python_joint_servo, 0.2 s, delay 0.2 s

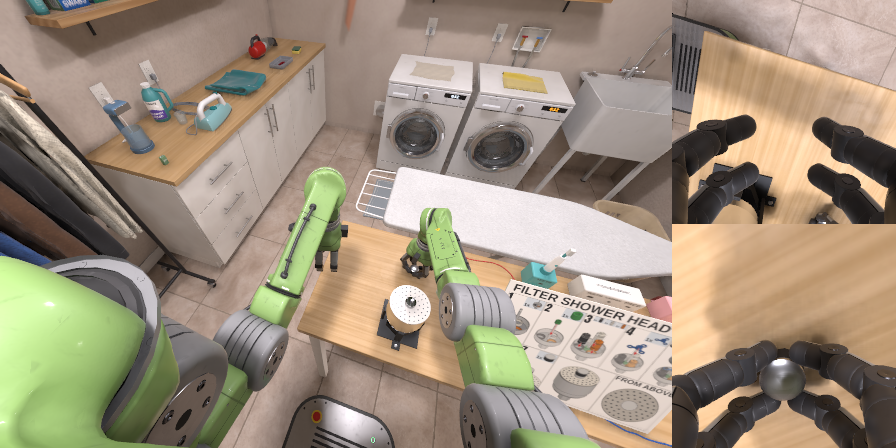R joints -11 33 30 14 152 92 -81, 620 -92 880, 0 0 -100, -42 -91 0, 7, tips 19 -12 145, 18 12 144, -18 10 144, -18 -10 144. L joints -5 -28 91 53 66 -155 -94, 458 164 1072, 0 0 -100, 97 26 0, 37, tips 18 26 146, 18 -27 146, -18 -25 146, -18 25 146. Torso joints 835. Base. Camera 107 25 1676, 60 20 -77, 32 -95 0
right.servo_j([-0.195, 0.578, 0.520, 0.250, 2.660, 1.609, -1.417])
right.gripper.move(0.007)
right.move_thumb(0.019, -0.012, 0.145)
right.move_index(0.018, 0.012, 0.144)
right.move_middle(-0.018, 0.010, 0.144)
right.move_ring(-0.018, -0.010, 0.144)
left.servo_j([-0.091, -0.497, 1.581, 0.931, 1.149, -2.701, -1.638])
left.gripper.move(0.037)
left.move_thumb(0.018, 0.026, 0.146)
left.move_index(0.018, -0.027, 0.146)
left.move_middle(-0.018, -0.025, 0.146)
left.move_ring(-0.018, 0.025, 0.146)
torso.move(0.835)
base.move(0.000, 0.000, 0.000)

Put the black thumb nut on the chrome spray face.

right.servo_j([-0.205, 0.330, 0.790, 0.440, 2.534, 1.891, -1.703])
right.gripper.move(0.000)
right.move_thumb(0.018, -0.004, 0.141)
right.move_index(0.018, 0.000, 0.139)
right.move_middle(-0.018, 0.001, 0.140)
right.move_ring(-0.018, 0.000, 0.140)
left.servo_j([-0.091, -0.497, 1.557, 0.951, 1.136, -2.687, -1.650])
left.move_middle(-0.018, -0.026, 0.146)
left.move_ring(-0.018, 0.026, 0.146)
torso.move(0.840)
